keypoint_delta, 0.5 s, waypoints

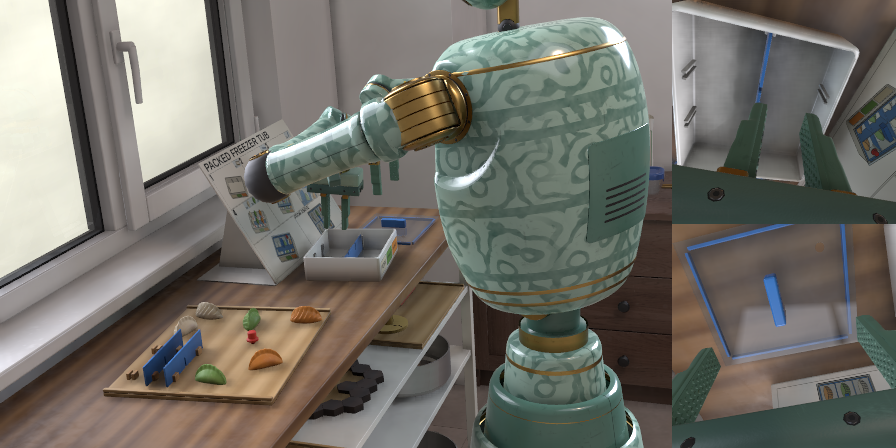R 65 616 2196, 0 100 0, -38 0 -93, 110. L -54 627 1953, -7 99 11, -96 -9 25, 28. Base. Camera 740, -3 31 95, 100 9 0

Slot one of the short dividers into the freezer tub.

R500500499500499501500500501 L401501328457477524454497527 B500500500
